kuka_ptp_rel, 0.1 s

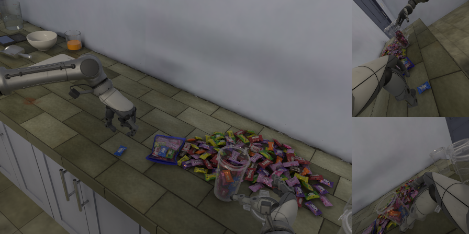R joints 21 39 -27 101 19 -31 103, 742 -227 139, 46 80 -39, 87 -50 0, 104, tips 9 -10 133, 25 112 135, 6 113 135, -11 113 131. L joints 55 45 -47 75 94 -66 -46, 731 225 73, 0 0 -100, -27 96 0, 23, tips 15 -24 122, 17 -78 123, 7 -47 80, -11 -44 71. Torso joints 688. Camera 222 -321 697, 67 44 -60, 59 -80 6

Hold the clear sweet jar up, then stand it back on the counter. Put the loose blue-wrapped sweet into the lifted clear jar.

L: GRIP(22.1)
